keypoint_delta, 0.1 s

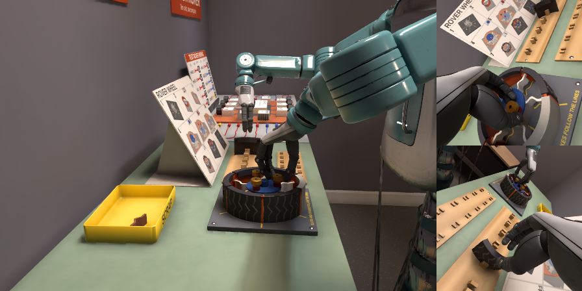R 93 293 1245, 0 100 0, -14 0 -99, 24, tips 15 27 125, 24 66 125, 7 66 125. L 132 309 829, 0 100 -1, 78 -1 -62, 28, tips 15 -25 124, 23 -68 126, 7 -68 125. Base. Camera 387, -1 27 96, 100 2 0

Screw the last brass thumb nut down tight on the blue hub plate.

R499501499501499496502499505t500500500i500500500m500500500 L496501498510500522491499479t500500500i500500500m499500500 B500500500
